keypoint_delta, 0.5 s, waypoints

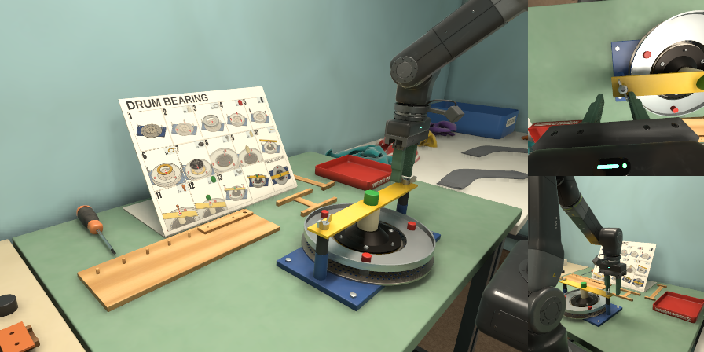R 308 267 768, 1 100 0, -69 0 -72, 44. Base. Camera 1239, 1 34 94, 100 -2 0

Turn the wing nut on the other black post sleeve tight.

R531501513496499498502499504 B500500500
